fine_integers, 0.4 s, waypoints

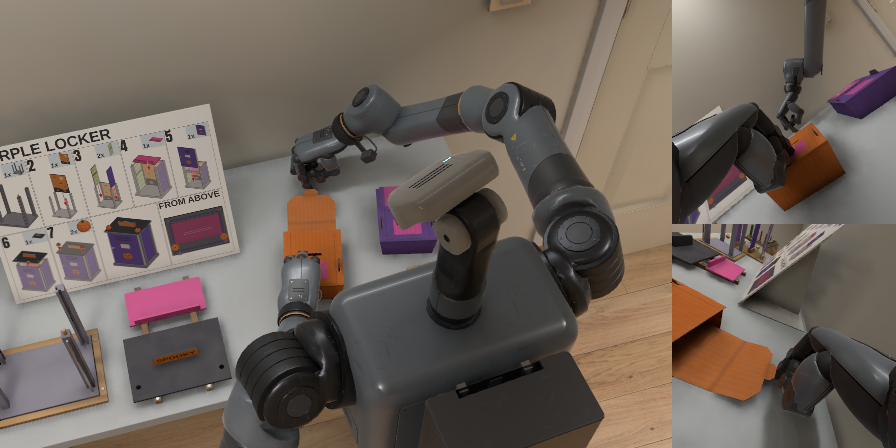R 632 -4 21, -11 14 -98, 39 92 9, 0, tips 23 44 81, 24 48 124, 6 44 75, -13 40 67. L 419 70 56, 60 -23 -77, -72 26 -64, 0, tips 23 -44 81, 23 -47 124, 6 -44 75, -13 -41 67. Camera -444 333 1526, 53 -19 -83, -35 -94 0
63157,-394,2148,-5858,-29457,-1716,0,2327,4443,8057,2360,4841,12393,560,4376,7543,-1310,4018,6652,41919,7034,5607,-15097,21657,-7864,0,2330,-4414,8054,2349,-4723,12385,560,-4384,7477,-1313,-4058,6670

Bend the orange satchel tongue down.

62311,-8,2582,-5879,-29704,-1631,0,2324,4455,8063,2364,4841,12410,560,4375,7533,-1302,4019,6643,41838,7130,4912,-15098,21738,-7725,0,2344,-4463,8060,2250,-3437,11790,560,-4383,7507,-1344,-4056,6661
